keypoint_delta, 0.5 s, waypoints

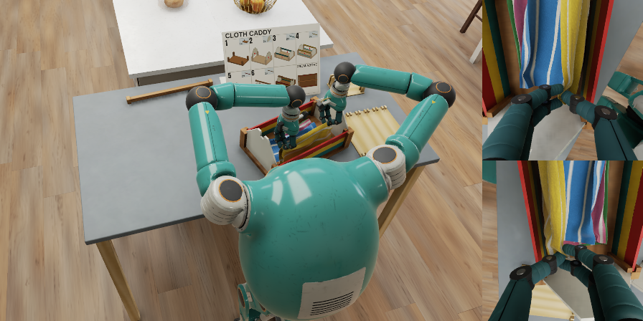R 381 1098 1109, -2 100 2, -55 -3 84, 0, tips 0 -4 143, 12 8 146, -12 0 143. L 209 1113 998, -1 100 1, 54 1 -84, 0, tips 0 7 143, 12 -6 145, -12 -6 145. Base. Camera 2090, 4 77 64, 100 -5 0

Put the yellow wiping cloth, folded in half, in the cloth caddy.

R487521522498500504498500503t500516491i500483491m500491495 L488517520497500504496499503t500483490i500515492m500514494 B500500500
